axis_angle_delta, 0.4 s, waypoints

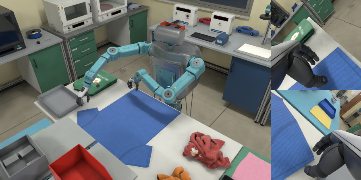R 722 -340 86, 0 0 -100, 100 -4 0, 44, tips 16 17 124, 21 77 125, 4 77 125. L 325 -190 75, 0 1 -100, -1 100 1, 45, tips 15 -17 124, 21 -77 125, 4 -77 125. Base. Camera 1381 909 1204, -56 -57 -60, -69 72 -4

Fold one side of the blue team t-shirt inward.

right position: 0.9 0.6 -4.9; rotation: -0.12 -0.07 0.99 2.4; gripper: 4.5; thumb: 0.0 0.1 0.0; index: 0.0 0.0 0.0; middle: 0.0 0.0 0.0
left position: -2.8 -3.0 -3.7; rotation: -0.58 0.26 -0.77 0.8; gripper: 4.5; thumb: 0.0 -0.1 0.0; index: 0.0 0.0 0.0; middle: 0.0 0.0 0.0
base: 0.0 0.0 0.0
